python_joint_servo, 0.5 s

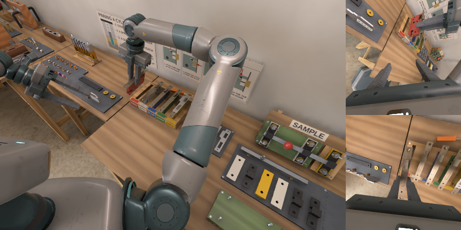R joints 118 33 -105 94 -63 78 90, 627 -123 1004, 5 21 -98, -54 -82 -20, 22. L joints 106 52 -84 122 -58 57 70, 484 70 1043, 1 -70 -71, 0 -71 70, 88. Torso joints 560. Base. Camera -21 -252 1537, 62 -5 -78, -9 -100 -1
right.servo_j([2.063, 0.577, -1.824, 1.643, -1.096, 1.364, 1.579])
right.gripper.move(0.022)
left.servo_j([1.856, 0.904, -1.472, 2.131, -1.004, 1.000, 1.214])
left.gripper.move(0.088)
torso.move(0.560)
base.move(0.000, 0.000, 0.000)

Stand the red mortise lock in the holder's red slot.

right.servo_j([2.028, 0.521, -1.907, 1.564, -1.191, 1.377, 1.660])
right.gripper.move(0.000)
left.servo_j([1.856, 0.905, -1.472, 2.132, -1.004, 1.000, 1.214])
